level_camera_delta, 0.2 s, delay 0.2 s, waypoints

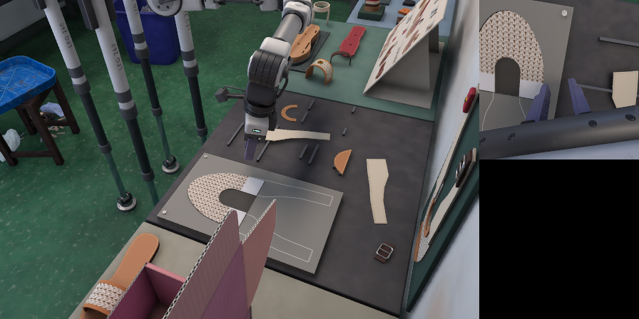R -9 634 689, -19 98 0, 4 1 100, 30. Base. Camera 1485, -4 69 72, 100 5 0

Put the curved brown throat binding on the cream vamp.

R518499548499468517500 B500500500
